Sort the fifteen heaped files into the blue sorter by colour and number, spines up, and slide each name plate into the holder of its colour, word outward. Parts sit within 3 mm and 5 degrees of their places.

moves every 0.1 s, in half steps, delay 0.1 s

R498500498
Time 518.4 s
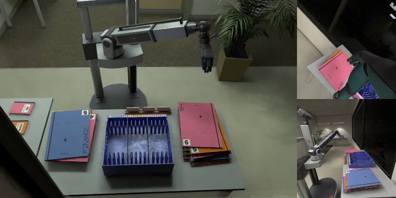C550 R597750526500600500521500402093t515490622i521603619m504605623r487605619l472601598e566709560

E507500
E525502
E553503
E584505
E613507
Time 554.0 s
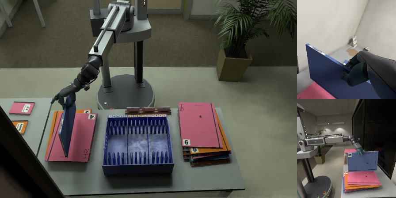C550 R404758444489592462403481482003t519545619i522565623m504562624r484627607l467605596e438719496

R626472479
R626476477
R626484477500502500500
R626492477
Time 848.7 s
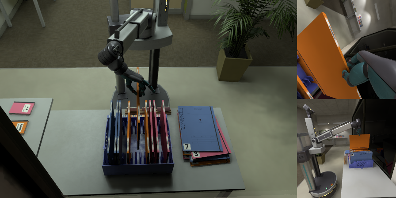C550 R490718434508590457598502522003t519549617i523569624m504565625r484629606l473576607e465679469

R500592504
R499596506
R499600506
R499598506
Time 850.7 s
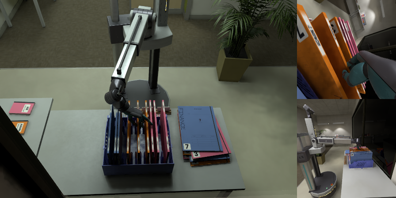C550 R490785434508590457598502522003t519549617i523569624m504565625r484629606l473576607e465736470

Rt501516491i500501500m500504500r499511489
Rt499500502m500506500
Rt498500503m500508499r499510489
Ri499495500r499505495
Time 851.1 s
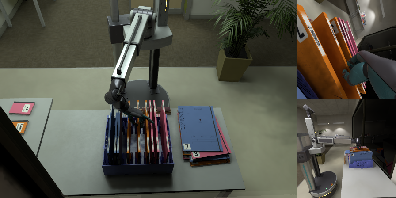C550 R490785434508590457598502522008t519548619i523573624m504571625r483639595l473576607e465736470

Rt498500501i499492499m500500499
Rt498502499i499490499m500496501
hold
hold
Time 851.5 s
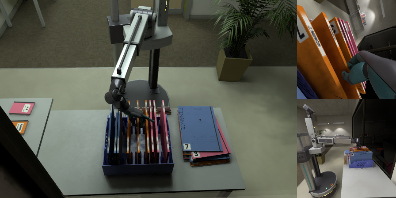C550 R490785434508590457598502522009t517545621i522568624m504570626r482642593l473576607e465736470

Rt499505496i501501500m500498500
Rt498502497i501504500
R500500498t497500498i502505501
Rt498501497i502504500
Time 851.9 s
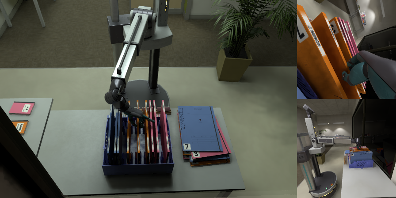C550 R490785434508590457598502522009t516545619i523572624m504568626r482642593l473576607e465736470

R500494500t499488502i498491499m500492497r502486514l500498500
R502468500t500493501i497487498m500491496r505459527l500494500
R506438501t501500500i497485498m500491497r505457524l500491500
R514420499500498500500t502512495i499488497m500494497r503466513l500490500
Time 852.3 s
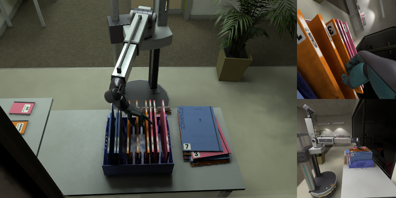C550 R491778434508590457598502522006t515539620i521561622m504560622r486609617l472570608e465730470

R526422499t500491502i500502500m500501500r501492502l500498500
R564450500498498498500t499490504i500504501m500503501r500499500l500497500
R602486502496498498500t500493502i500503501m500502501r500498500l500498500
R624506504496498498500t501511495i500494498m500497499r500493500
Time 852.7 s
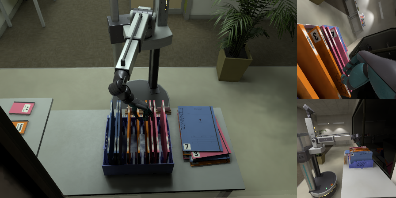C550 R504768434509590456597501523011t515534621i521561622m504560622r487598619l472565608e476721470

R628510505496498496500t500499500i500501500m500501500r500497500l500499500
R628512505496496496500t500502500i500499500m500499500r500496500
R626514506496496496500t501507498i500497500m500498500r500495500
R624518506495494493500t502517492i500490497m500495498r500491500
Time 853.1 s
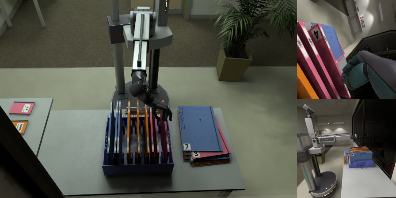C550 R530770435512588455597500525003t516540620i521558622m504559622r487592619l472564608e498724472

R622522504493494491500t499494503i500503501m500503501r500498500
R622530504491492491500t499489504r500477501
R620534506489490491500
R620536506487490489500
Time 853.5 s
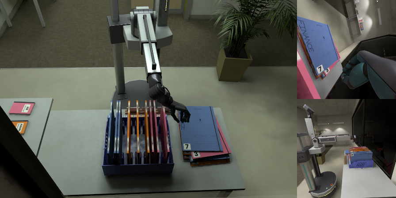C550 R557776436519585450595497531010t515536621i521561622m504561623r487572621l472564608e518731473

R616536505487490489500r500489499
R598532504489492491500r500494499
R574526503493494493500
R540514500496496496500
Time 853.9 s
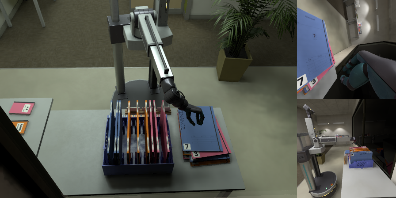C550 R578782436526580446593494536012t515534622i521561623m504561623r487562620l472564608e534739474

R514504499
hold
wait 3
R496500498
hold
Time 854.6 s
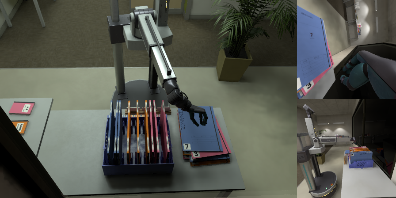C550 R580783436528579445593493537012t515534622i521561623m504561623r487562620l472564608e535740474

hold
hold
B502503500
B509511500
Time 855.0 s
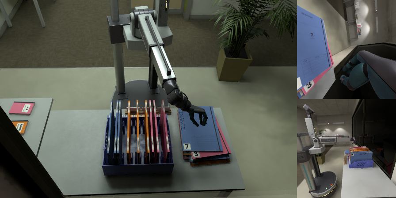C550 R580782436528579445593493537012t515534622i521561623m504561623r487562620l472564608e535740474

R500502498 B517523500
R505506494500500500500 B525534500
B531542500
B535546499
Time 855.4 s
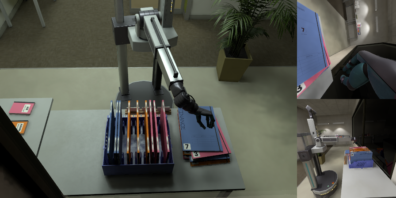C550 R594783429528579445593493537012t515534622i521561623m504561623r487561620l472564608e550741467

B536548499
R500500500 B534545500
B529538500
B522529500
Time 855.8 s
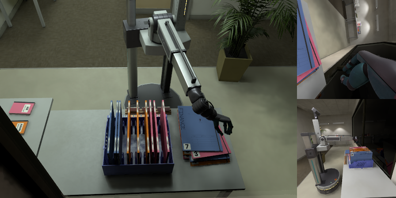C550 R616783420528579445593493537012t515534622i521561623m504561623r487562620l472564608e571740458

B513518500
hold
hold
hold
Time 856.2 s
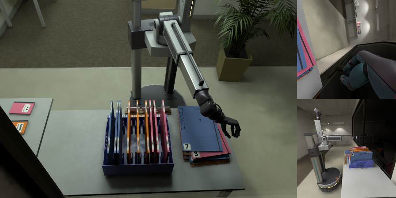C550 R620783418528579445593493537012t515534622i521561623m504561623r487561620l472564608e575740456

hold
hold
hold
hold
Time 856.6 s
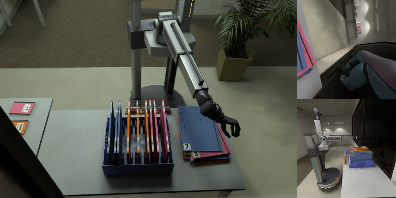C550 R621783418528579445593493537012t515534622i521561623m504561623r487562620l472564608e576740456

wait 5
R500500500
hold
hold
hold
R509534485501510510500t500496501i500504501m500504500r500504500l500504500
R519572470504518522500
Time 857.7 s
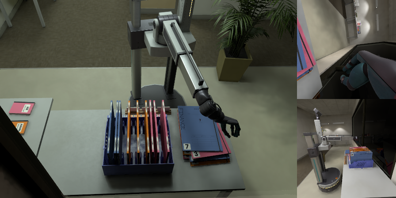C550 R621785417524580445594495535013t515534622i521562623m504562623r487562620l472565608e578742456

R528602459505526533500t500496500
R533614453506530537500
R528604457505528535500
R523582466503522528500
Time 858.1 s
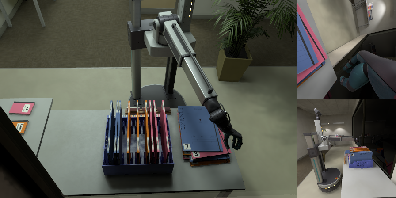C550 R626808408494585447597517517020t515530622i521565623m504565623r487565620l472568608e594754450

R514546481500514516500
hold
hold
hold
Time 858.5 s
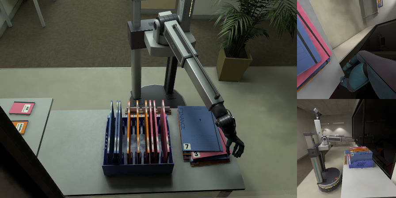C550 R628813406485584448596524511020t515530622i521565623m504565623r487565620l472568608e600758448

hold
B493502500
B481504500
R498496504 B468507500
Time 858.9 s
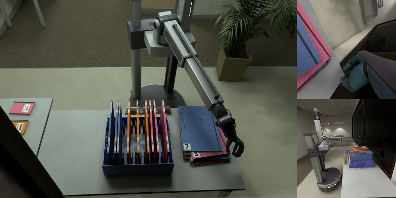C550 R628814409485584448596524511020t515530622i521565623m504565623r487565620l472568608e600758452

B456509501
B447511501
B440512500
B438512500
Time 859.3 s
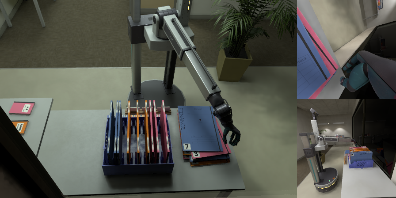C550 R627814431485584448596524511020t515530622i521565623m504565623r487565620l472568608e600758474

B438512501
B442511501
B450510501
B461508501
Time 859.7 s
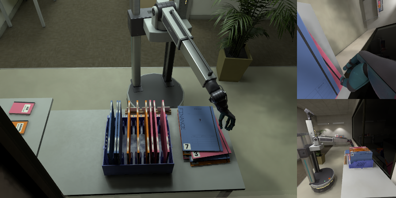C550 R627813456485584448596524511020t515530622i521565623m504565623r487565620l472568608e599758498

B473506500
B486503500
hold
hold
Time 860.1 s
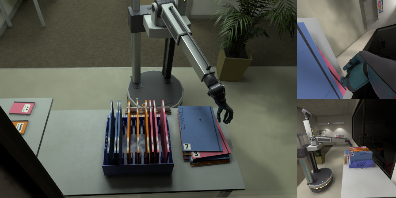C550 R627813463485584448596524511020t515530622i521565623m504565623r487565620l472568608e599758505

hold
hold
hold
hold
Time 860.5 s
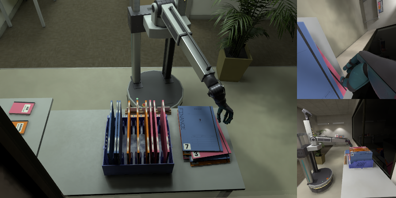C550 R627814463485584448596524511020t515530622i521565623m504565623r487565620l472568608e599758506

hold
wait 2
R496522500t500497500i500503500m500503500r500503500l500503500
R494544497i500503500
R494556497
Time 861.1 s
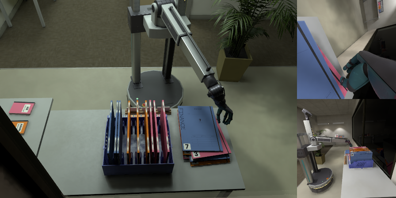C550 R626818463485584448596524511024t515528622i521567623m504567623r487568620l472570608e599762505

R490554497
R476542500
R458524498
R444512500
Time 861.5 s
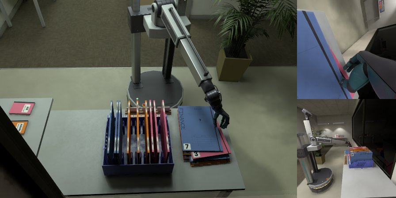C550 R622827463485584448596524511026t515527622i521568623m504568623r487568620l472571608e595770505

R438502500
R438500500
R444496498
R471476505500504496500
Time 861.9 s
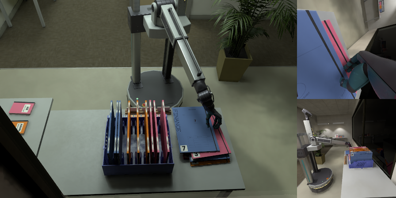C550 R610827463486584448596524511027t515527622i521569623m504568623r487568620l472571608e584770506

R498458516499510488500i500498499
R502464536497520474500i500499500
R488482555494528461500
R469494563492534455500
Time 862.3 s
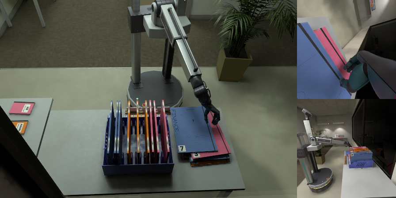C550 R609821470493585447600507498026t515527622i521568623m504568623r487568620l472571608e578768517

R455496566491534453500
R437498564491534453500
R421496564493534453500
R411496561493534453500
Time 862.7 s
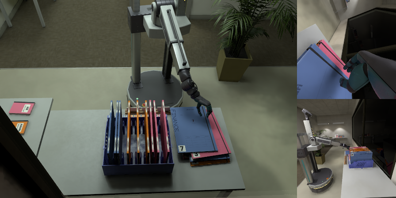C550 R598819484508581442593473474026t515527622i521568623m504568623r487568620l472571608e562775539

R407498563493534453500
R403500563493536453500
R405498563493536453500
R405498561493534453500
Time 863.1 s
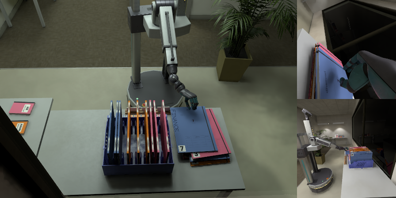C550 R579818497519573434569443456026t515527622i521568623m504568623r487568620l472571608e546784561

R405500561491534453500
R405500563491536455500
R409500561492536455500
R420500552494530461500
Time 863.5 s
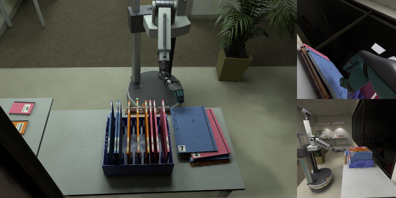C550 R560816510524561425534422447026t515527622i521568623m504568623r487568620l472571608e535792581

R438502540495524469500
R464502520498514482500
hold
hold
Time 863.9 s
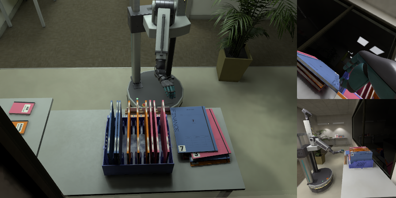C550 R551816516524556420516417447026t515527622i521568623m504568623r487568620l472571608e532795588

R500502498
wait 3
R500502500
hold
R500502498
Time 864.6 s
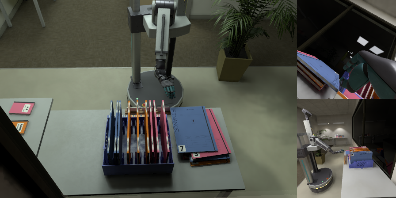C550 R551817516524556421516417447026t515527622i521568623m504568623r487568620l472571608e532795588

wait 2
R507532489500506500500
R515564475500510500500
R518574460500512500500
R519564450500512500500
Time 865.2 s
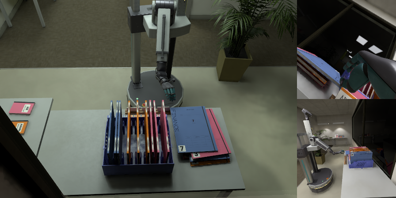C550 R553825513520556419513417446026t515527622i521568623m504568623r487568620l472571608e537805584

R518538442
R514514437
R509500453
R505498474
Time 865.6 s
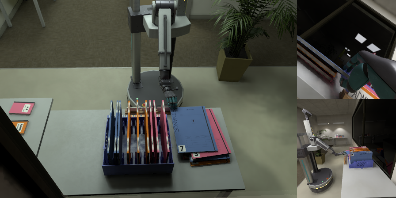C550 R556832500517555418511417446026t515527622i521568623m504568623r487568620l472571608e541810573

R501498490
R500498496
hold
R500500498
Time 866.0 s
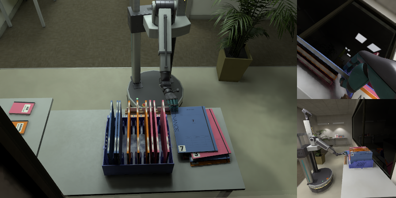C550 R557831499517556419511417446026t515527622i521568623m504568623r487568620l472571608e541810572

Rt501507501i500495500m500493500r500493500l501502500
Rt503519497i500488497m500491498r500495501
Rt503520496i500488497m500491497r500494500l501502500
Rt503523493i500488497m500490497r500494499l500502500
Rt503525490i500488496m500490496r500495499l500503500
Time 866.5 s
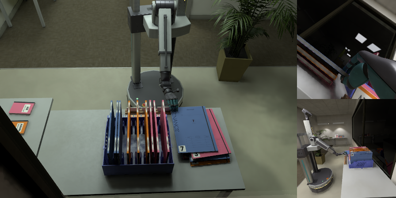C550 R557831499517555418511417446011t516536622i521562622m504562622r487562620l473573608e541810572

Rr500496499
Rt502524490i500488496m500490495r501494499l500502500
Rr501493499
Rr501493499
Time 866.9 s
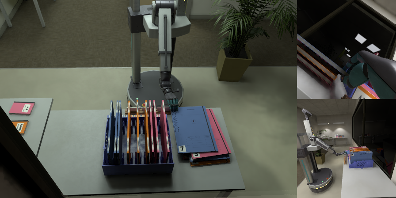C550 R557831499517555418511416447009t517537622i523561622m503561622r487560620l473576607e541811572

Ri499489497r501491498
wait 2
R502474498499498514500
R504448500493494529500r500501499
R508432501484488537500r499504500
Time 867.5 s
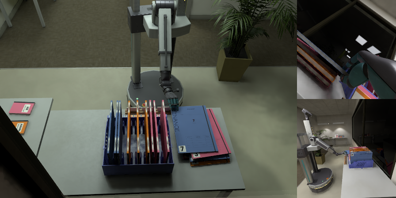C550 R557826499513553416521416450007t518538622i523562622m503559621r488557620l473576607e541806572

R512430501478480538500t500522490i498488496m501494497r499505500
R514430501474472538500t498521491i498486496r500501499
R516436502472466535500t497521491r500498499
R520440502475462532500m500495498r500497499
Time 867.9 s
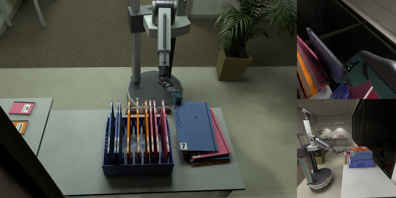C550 R560811499515541410551419471005t519540622i522563623m503558620r487560619l473576607e536797570

R524442500481458530500
R528444501487454531500
R532444501491452531500
R538446500499454532500
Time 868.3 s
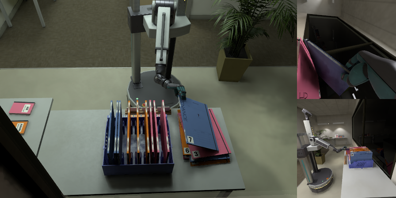C550 R567799499534537413573432499004t518540622i522561622m502558620r487558619l472576607e529785562

R544446498507456535500
R550444499514462540500
R558446500520470542500
R564450500526478545500
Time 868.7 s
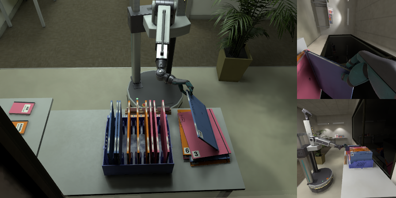C550 R578789500542555428587454516004t517540622i522561622m502558620r487558619l472576607e532764552

R570454499527484547500
R578458500525488547500
R586464501523492547500
R594470502523496551500
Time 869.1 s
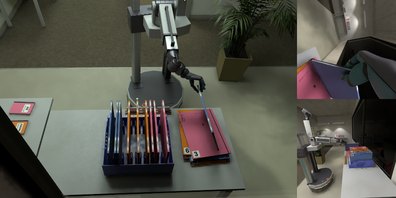C550 R593781501525579444597483518004t517540622i522561622m502558620r487558619l472576607e551741545

R598476502519500550500
R590484503511500545500
R574492503505500535500
R542498502502500520500t500522490
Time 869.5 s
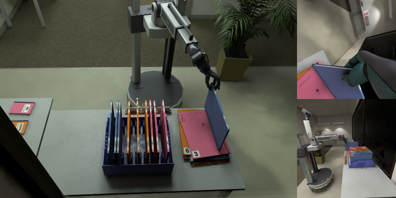C550 R611778501497588452597513518004t516540622i522561622m502558621r487558619l472576607e578728541

hold
R498498500500500500500t499523489
hold
R498500498t499518493i499490497m501495498
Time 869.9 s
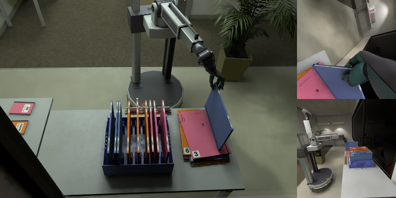C550 R613778502494587452597516518004t516541622i522561622m502559621r487558619l472576607e581728541

Rt500506498i500497499m500498499
Rt501500500i500501500m500500499
Rt500499500m500501500r500501500l500501500
Rr500502500l500502500
